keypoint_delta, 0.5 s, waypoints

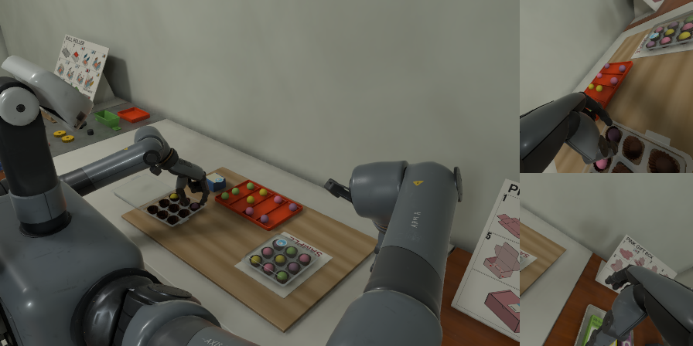R 230 507 583, -1 100 -1, 81 1 59, 96, tips 17 -13 122, 29 106 123, 6 107 125, -18 107 121. L -196 704 1094, -1 100 -1, -95 -1 -30, 16, tips 16 -24 124, 25 -68 125, 6 -44 73, -13 -40 64. Camera 750, 0 49 87, 100 1 0

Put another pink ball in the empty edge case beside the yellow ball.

L506483501496500498505500501t501501500i500499500m500500502r500500502
